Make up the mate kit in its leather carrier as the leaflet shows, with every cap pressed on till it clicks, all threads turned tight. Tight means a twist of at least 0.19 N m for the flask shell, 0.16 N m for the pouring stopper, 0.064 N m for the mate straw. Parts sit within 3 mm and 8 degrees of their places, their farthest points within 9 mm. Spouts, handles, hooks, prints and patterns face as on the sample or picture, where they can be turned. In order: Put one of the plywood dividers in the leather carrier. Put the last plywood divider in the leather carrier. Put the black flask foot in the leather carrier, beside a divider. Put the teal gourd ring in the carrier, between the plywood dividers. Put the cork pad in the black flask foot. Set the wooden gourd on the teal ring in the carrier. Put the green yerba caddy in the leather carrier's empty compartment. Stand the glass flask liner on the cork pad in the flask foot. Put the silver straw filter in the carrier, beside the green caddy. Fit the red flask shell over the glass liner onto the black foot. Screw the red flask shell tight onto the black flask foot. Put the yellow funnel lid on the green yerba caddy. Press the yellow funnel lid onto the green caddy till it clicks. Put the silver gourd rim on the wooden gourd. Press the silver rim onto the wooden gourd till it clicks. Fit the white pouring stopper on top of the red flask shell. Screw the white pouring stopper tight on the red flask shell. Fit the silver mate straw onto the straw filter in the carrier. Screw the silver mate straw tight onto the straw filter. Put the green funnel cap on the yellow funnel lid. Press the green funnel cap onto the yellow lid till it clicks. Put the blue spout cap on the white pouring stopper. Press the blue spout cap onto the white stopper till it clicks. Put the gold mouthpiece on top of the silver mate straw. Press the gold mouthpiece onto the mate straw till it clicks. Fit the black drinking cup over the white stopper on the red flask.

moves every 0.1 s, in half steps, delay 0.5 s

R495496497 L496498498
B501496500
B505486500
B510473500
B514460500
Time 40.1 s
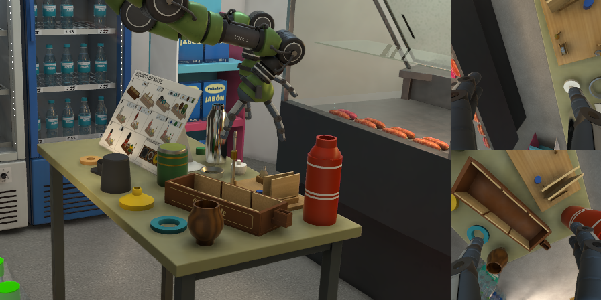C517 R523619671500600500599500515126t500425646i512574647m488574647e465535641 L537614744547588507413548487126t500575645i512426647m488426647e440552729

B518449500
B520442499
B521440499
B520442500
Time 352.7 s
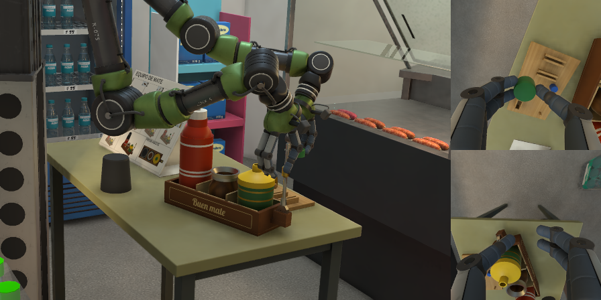C517 R537623612500600500423500437032t500475645i512524646m488524646e445597623 L557638707500600500437500423025t500521645i512480646m488479646e483565730

R497498501 L440482395
L438480396
L434476399497502501500
L432474402
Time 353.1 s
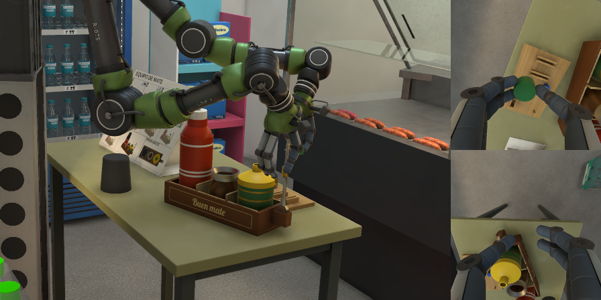C517 R537623612500600500423500437032t500475645i512524646m488524646e445597623 L555634700500600500437500422025t500521645i512480646m488479646e480568727

L429472405
L430472407500502500500
L436480417
L445490431
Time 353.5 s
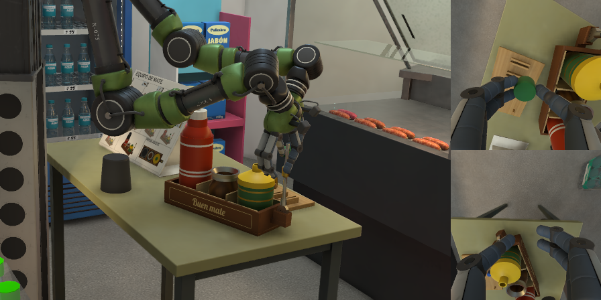C517 R537623612500600500423500437032t500475645i512524646m488524646e445597623 L545631682500600501438501421025t500521645i512480646m488479646e473574720

L461504452
L476514472
L487512489
hold
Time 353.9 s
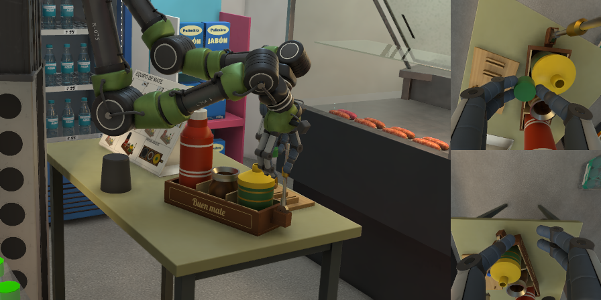C517 R537623612500600500423500437032t500475645i512524646m488524646e445597623 L534627665500600500437500422025t500521645i512480646m488479646e466578714

hold
hold
L499504502
L499510502498500499500
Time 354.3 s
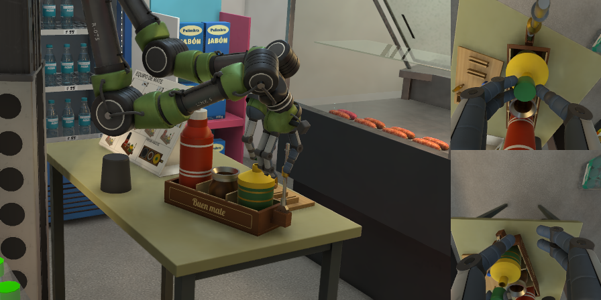C517 R537623612500600500423500437032t500475645i512524646m488524646e445597623 L527627655500600500437500422025t500521645i512480646m488479646e462579710

L501514503
L499516502
L499518502
L497520501
L497520501
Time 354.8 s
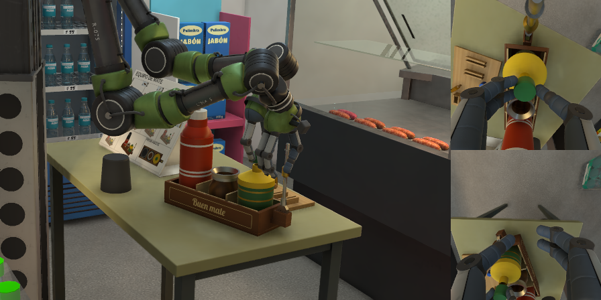C517 R537623612500600500423500437032t500475645i512524646m488524646e445597623 L526628655500600500437500422025t500521645i512480646m488479646e462579710

L497516501
hold
hold
hold
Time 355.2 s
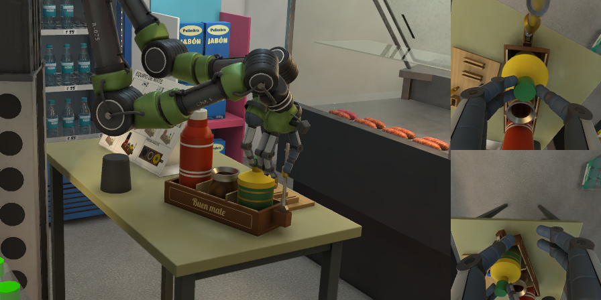C517 R537623612500600500423500437032t500475645i512524646m488524646e445597623 L527631655500600499437500422025t500521645i512480646m488479646e461579710

Lt500494498i500506498m500507498
Lt500498499i500502499m500502499
Lt500501500i500499500m500499500
Lt500502500i500498500m500498500
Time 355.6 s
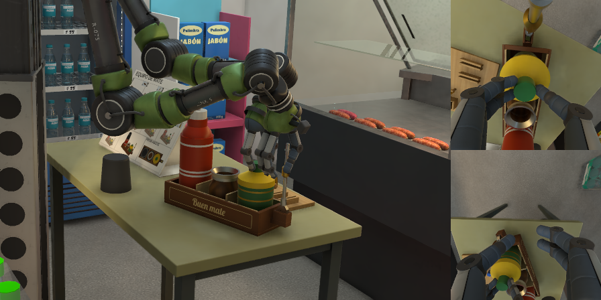C517 R537623612500600500423500437032t500475645i512524646m488524646e445597623 L526634655500600500437500422025t500521645i512480646m488479646e461579710

Lt500503500i500497500m500497500
Lt500504500i500496500m500496500
Lt500510500i500490500m500490500
hold
Li500493500
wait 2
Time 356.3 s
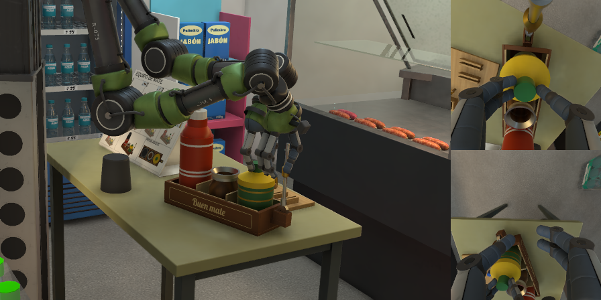C517 R537623612500600500423500437032t500475645i512524646m488524646e445597623 L526634655500600499437500422030t500524645i512478646m488477646e461579710

L496486500
L493472496
L486464487
L479464479
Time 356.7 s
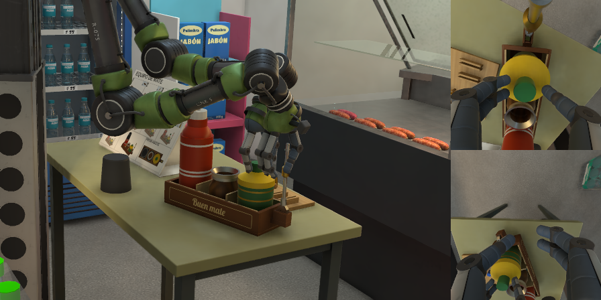C517 R537623612500600500423500437032t500475645i512524646m488524646e445597623 L526634655500600499437500422048t500533645i512469646m488468646e461579710

L474476472
L472488471
L478504480
L487514491
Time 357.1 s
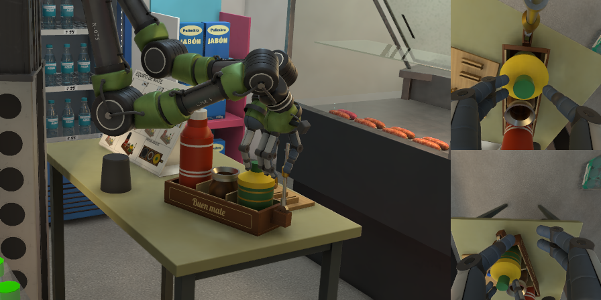C517 R537623612500600500423500437032t500475645i512524646m488524646e445597623 L526631654500600499437500422050t500534645i512467646m488467646e461580710

L494520499
L495522502
L494526504i500500501
L494534504m500500501
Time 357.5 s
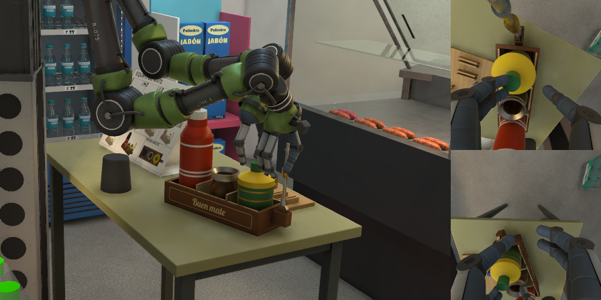C517 R537623612500600500423500437032t500475645i512524646m488524646e445597623 L522628649500600500437500422050t500534645i512467646m488467646e460580709

L493540505m500500502
L493542505i500499502
L491544505
L491546505m500499503
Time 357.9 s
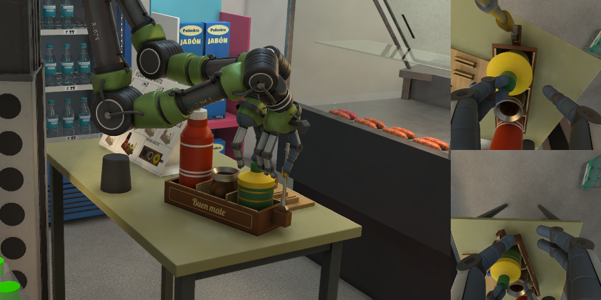C517 R537623612500600500423500437032t500475645i512524646m488524646e445597623 L521629648501600500437501422050t500534645i512467646m488467645e459580708

Li500498503
L491546505m500499504
L491548505i500497503m500498504
Li500497504
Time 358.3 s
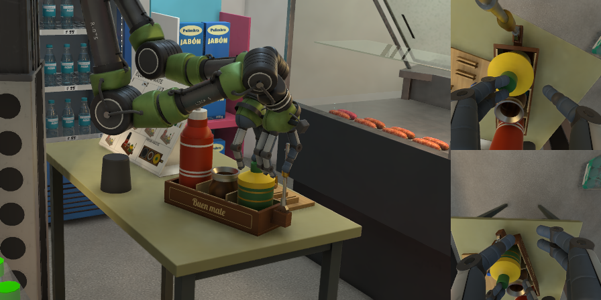C517 R536623612500600500423500437032t500475645i512524646m488524646e445597623 L522630649503600501437503422049t500534645i512468645m488468645e459580708

Lm500498505
Li500496504
Li500496504m500498505
hold
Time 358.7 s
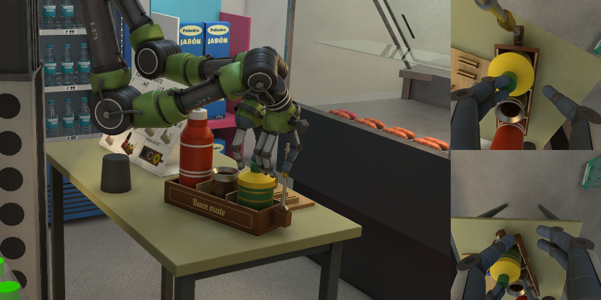C517 R536623612500600500423500437032t500475645i512524646m488524646e445597623 L521630649504600502437504422049t500534645i512468645m488468645e458580708

hold
L493538505i500496503m500498504
L496526505
L496514503
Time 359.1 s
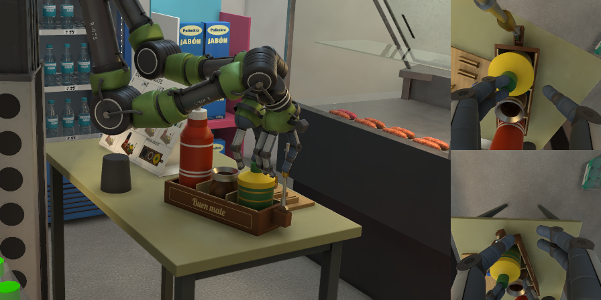C517 R536623612500600500423500437032t500475645i512524646m488524646e445597623 L521630649505600503437505422049t500534645i512468646m488467646e458580708

L498504504i500496502m500498503
L498494504
L498486504
L498480504i500498499m500498500
L496476503i500502498m500500498
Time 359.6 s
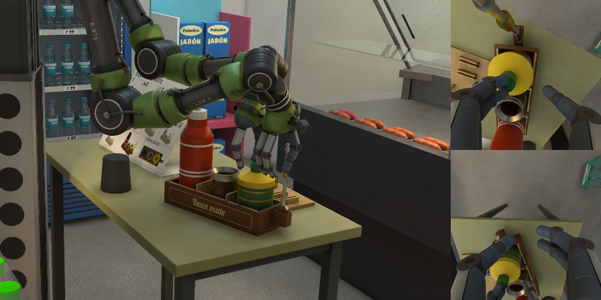C517 R536623612500600500423500437032t500475645i512524646m488524646e445597623 L521629648504600503437505422050t500534645i512467648m488467647e458580707

L496482503i500503498m500501497
Lm500501498
Li500501499
hold
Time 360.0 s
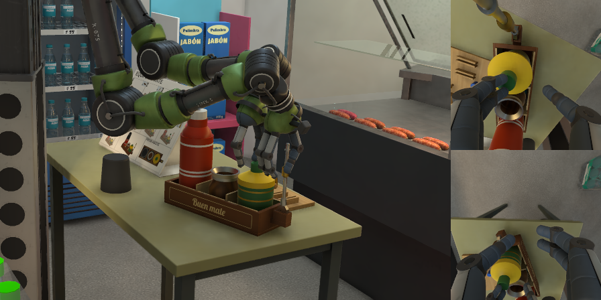C517 R537623612500600500423500437032t500475645i512524646m488524646e446597623 L521628648501600501437501422052t500534645i512464649m488465650e459580708

hold
hold
L496488513t500496500i500504500m500505500
L495482529500498500500t500495500i500505500
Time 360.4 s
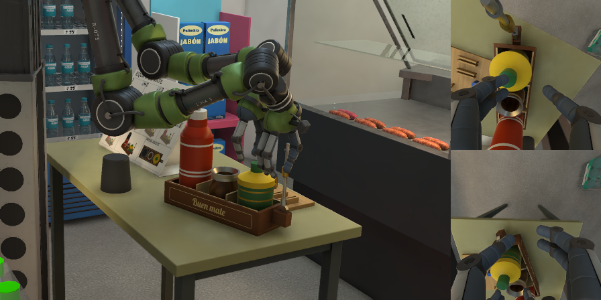C517 R537623612500600500423500437032t500475645i512524646m488524646e445597623 L521625648500600500437500422050t500534645i512467647m488467647e459580708

L496490558502494501500i500505500m500506500
L497508583502490501500t500495500i500505500m500506500
L501528603500486500500t500495500i500505500
L505544612500484500500t500495499i500504499m500504499
L512556613500482500500t500486495i500511497m500512496
L517562611502480501500t500496499i500503499m500504499
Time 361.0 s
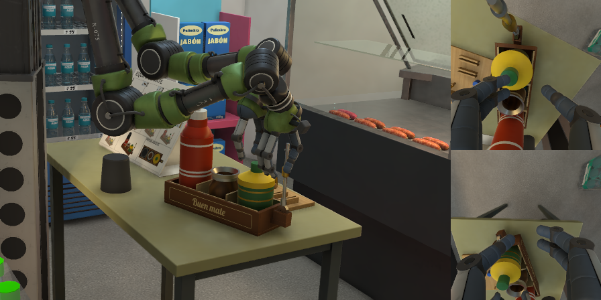C517 R537623612500600500423500437032t500475645i512524646m488524646e445597623 L521624650500600499437500422044t500531645i512470647m488470647e459581709

L521568606502480501500t500503502i500498501m500497501
L525572599502480501500t500507503m500494502
L528580592500480500500
L528584583501482498500
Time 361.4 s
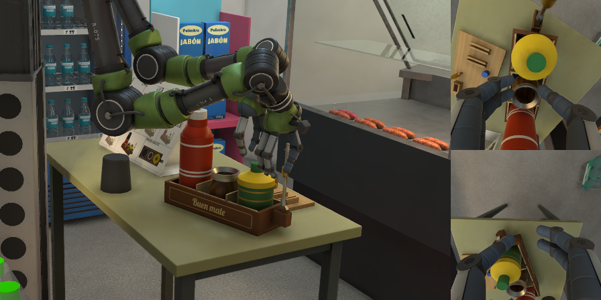C517 R537623612500600500423500437032t500475645i512524646m488524646e445597623 L522627665500600500443500418033t500525645i512475646m488476647e454586717

L525584568501484498500
L517576551501488498500
L510560529
L504544515
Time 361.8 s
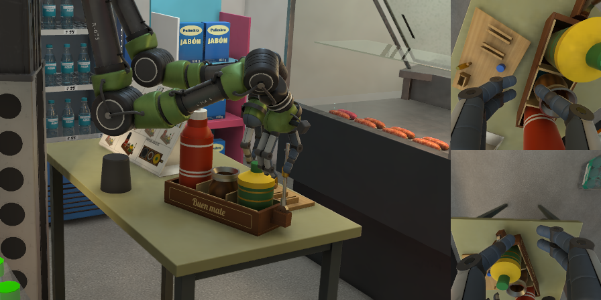C517 R537623612500600500423500437032t500475645i512524646m488524646e445597623 L525639684499600500453500412029t500523645i512477646m488478646e452589725

L500524504
L498510504
hold
hold
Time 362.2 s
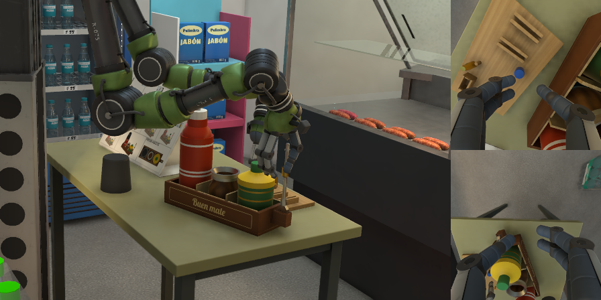C517 R537623612500600500423500437032t500475645i512524646m488524646e445597623 L530653696499600500462500408031t500525646i512476646m488476647e453589729

hold
hold
hold
L500500500
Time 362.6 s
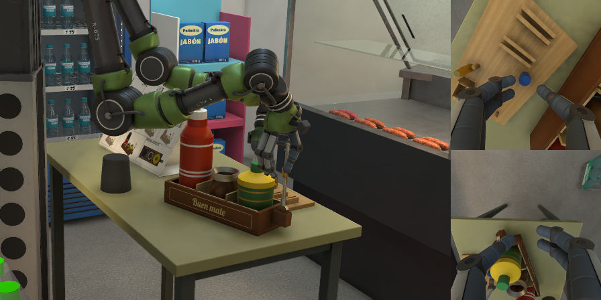C517 R537623612500600500423500437032t500475645i512524646m488524646e445597623 L531659698500600500463500407032t500525646i512476646m488476647e454588730

L501500498
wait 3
L497514501500498500500
L496530500
L495540502
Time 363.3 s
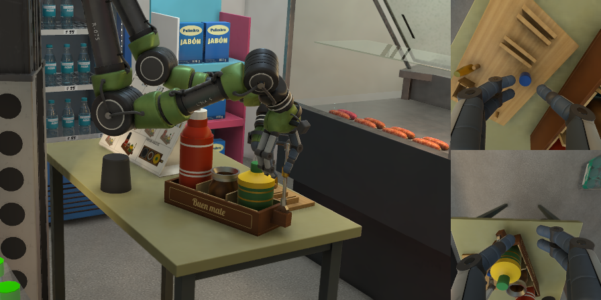C517 R537623612500600500423500437032t500475645i512524646m488524646e445597623 L531659698500600500463500407032t500525646i512476646m488476647e454588730

L497536501
L499524502
hold
hold
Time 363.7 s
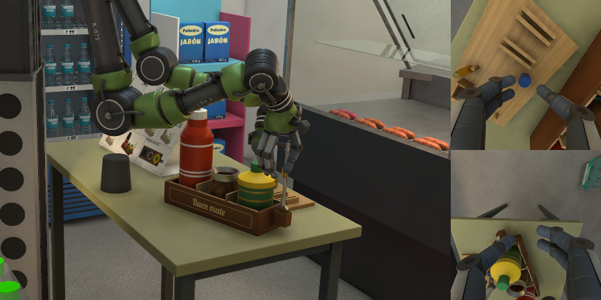C517 R537623612500600500423500437032t500475645i512524646m488524646e445597623 L531660697500600500463500407032t500525646i512476646m488476647e454588730

hold
L497500501t500496500i500504500m500504500
Lt500489500i500511500m500511500
Lt500497499i500502499m500503499
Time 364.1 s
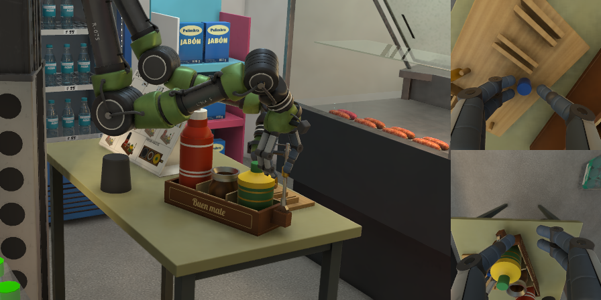C517 R537623612500600500423500437032t500475645i512524646m488524646e445597623 L531666697499600500464500407032t500525646i512476646m488476647e455587730

Lt500498500i500502500m500502500
Lt500495500i500504500m500505500
Lt500496500i500504500m500504500
Lt500496500i500504500m500505500
Lt500497499i500501499m500502499
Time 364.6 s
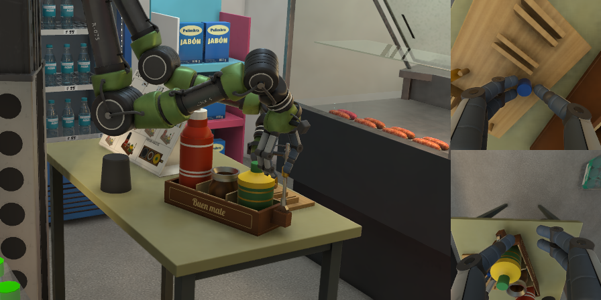C517 R537623612500600500423500437032t500475645i512524646m488524646e445597623 L531667697500600500464500407019t500518646i512482647m488482647e456587730

Lt500493497i500504498m500505498
L499496502t500489496i500507498m500508497
L499482502t500489496i500508498
L500464500500498500500m500509497
L496444500500494500500i500509497
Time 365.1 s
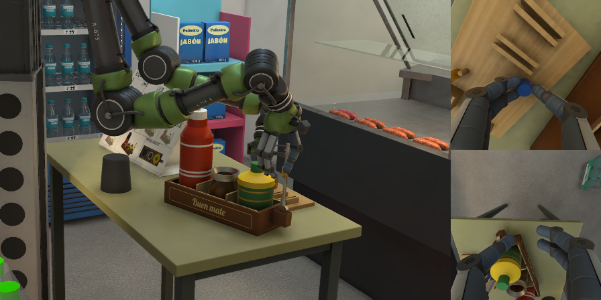C517 R537623612500600500423500437032t500475645i512524646m488524646e445597623 L531667697500600500464500407015t500517646i512484647m488484647e456587730

L490430497500490500500
L477412493500480500500
L466396488500474500500
L453384486500468500500
